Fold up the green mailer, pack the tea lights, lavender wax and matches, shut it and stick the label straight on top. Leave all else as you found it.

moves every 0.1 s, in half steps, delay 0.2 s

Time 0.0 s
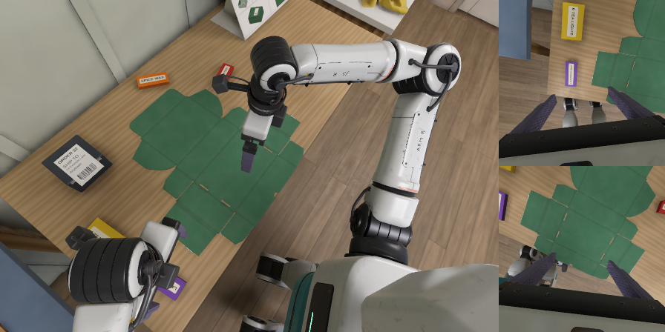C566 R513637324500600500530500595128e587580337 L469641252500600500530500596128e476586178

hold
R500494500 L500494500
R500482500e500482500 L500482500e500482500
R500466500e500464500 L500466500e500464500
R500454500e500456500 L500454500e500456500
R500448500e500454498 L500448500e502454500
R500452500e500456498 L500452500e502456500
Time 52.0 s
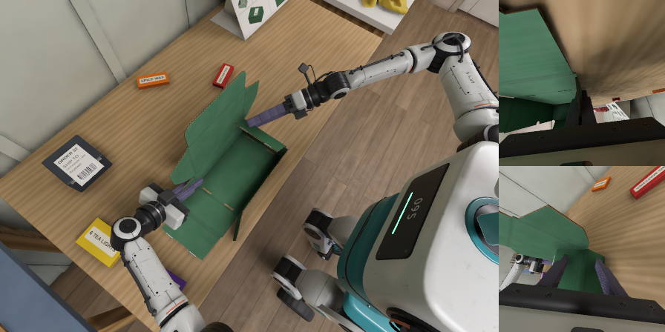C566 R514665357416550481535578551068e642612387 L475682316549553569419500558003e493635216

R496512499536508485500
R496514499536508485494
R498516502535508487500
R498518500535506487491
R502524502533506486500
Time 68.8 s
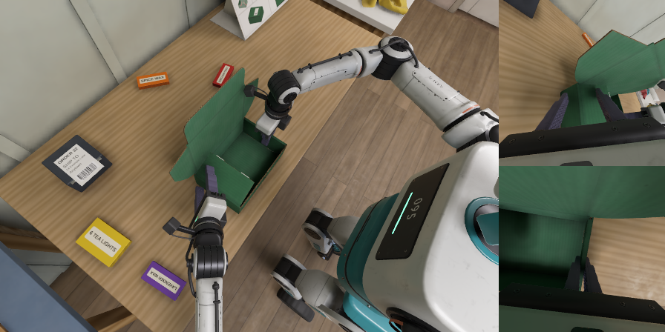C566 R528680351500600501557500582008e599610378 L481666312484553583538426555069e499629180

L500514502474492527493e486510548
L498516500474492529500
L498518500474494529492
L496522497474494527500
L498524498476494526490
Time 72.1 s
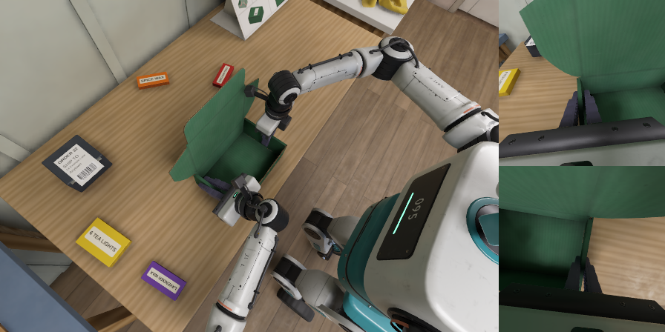C566 R528680351500600500557500582008e598610377 L479674311436561547557496582015e495638210

hold
hold
hold
L498500498
hold
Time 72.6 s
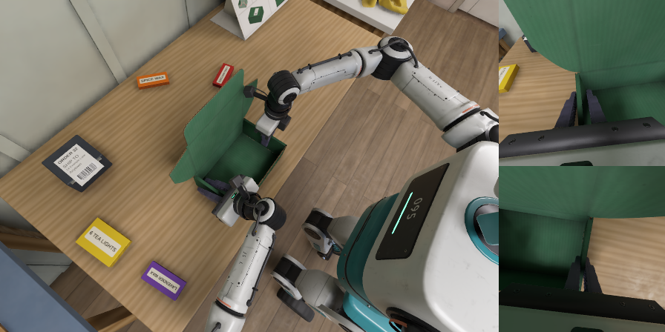C566 R528680350499600500556500583008e598610377 L479679310437564544557499582020e495639210

hold
L496502497502498498480
L497500495507498495500
L500502498510500492500
R500504502500500500500 L500500500515500489500
L500500500516502489500
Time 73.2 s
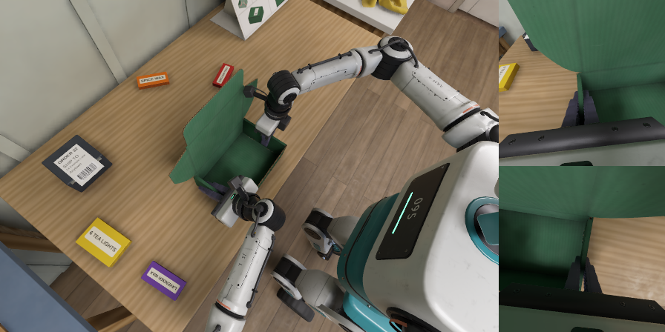C566 R528679350500600501556499583008e598609377 L479679310437564545556497583009e495639209

hold
L502502502509504494500
L502502502503504496500e496490489
L502502502498504500500
L502502502495504503500
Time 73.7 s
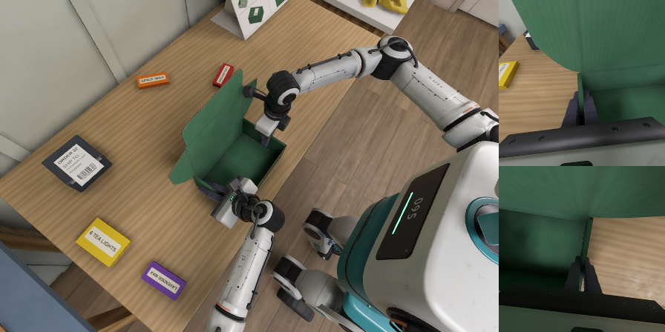C566 R528679350500600501556499583008e597609377 L479679310437564545555495583010e495639208

L502502502495502503500
hold
hold
L500510500500500500509
L500520500
L500528500
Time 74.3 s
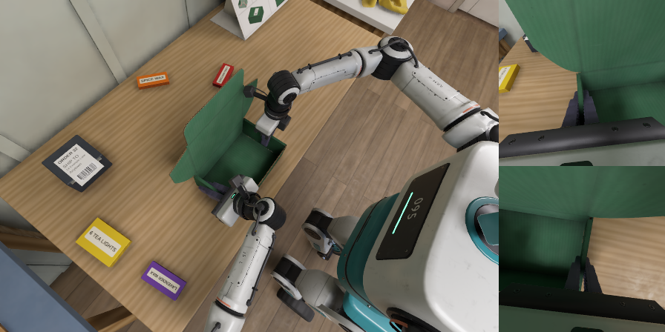C566 R528680351500600500556500583008e598610377 L479679310437564543556500583009e495638210

L500538500
L500540500
L500536500500500500509
L500534498
L498534500500500502510
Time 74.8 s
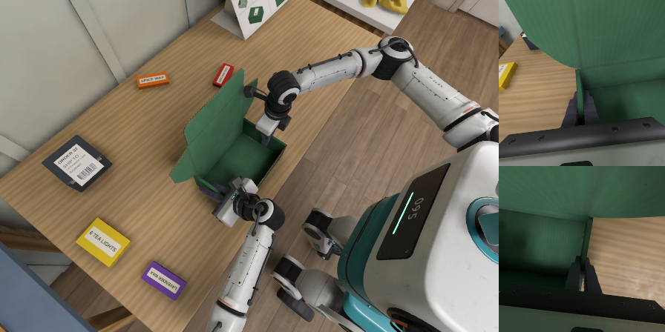C566 R528680351500600500556500583008e598610377 L479682310437564544556499583010e496640210

L498532500503498505503
hold
L496530497501498506500
hold
hold
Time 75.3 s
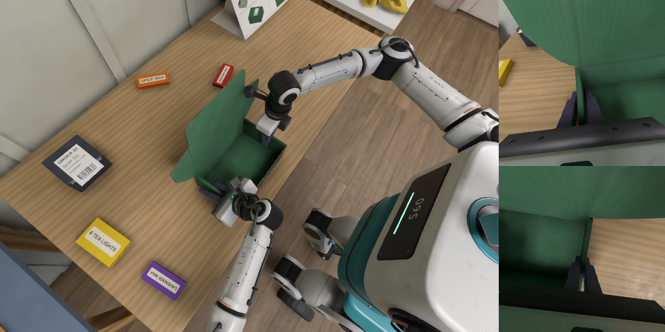C566 R528680351500600500557500582008e598610377 L479684310439566544557498582020e496640210

hold
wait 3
L498502502500500500500
hold
hold
hold
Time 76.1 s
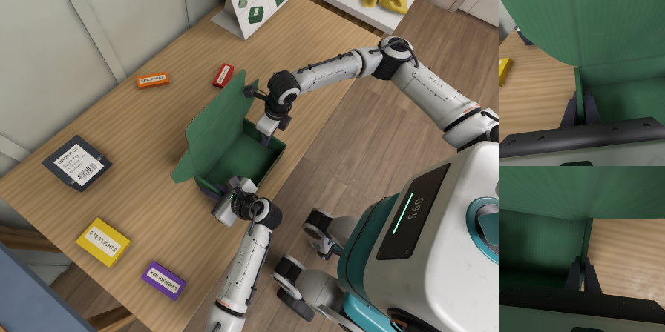C566 R528680351500600500557500582008e598610377 L479684310441568543557498582013e495640210

hold
L500500500500500500500
hold
hold
hold
R500500500500500500519 L500500500500500500515
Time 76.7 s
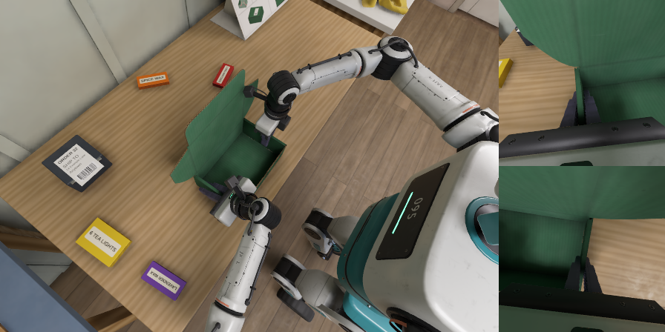C566 R528680351500600500557500582008e598610377 L479684310440567543557498582013e496640210

hold
hold
hold
hold
hold
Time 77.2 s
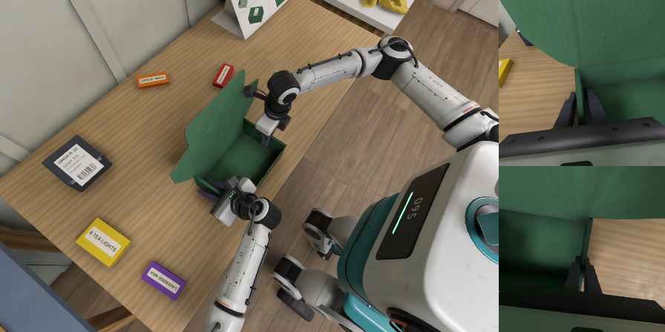C566 R528680351500600500557500582017e598609377 L479683310440567543557498582028e496640210

L500500500500500502500
R500486500 L500496500500498508500
R502468500 L500492498
R502444500 L507468493493500493500
R506430501 L512434490486500479500
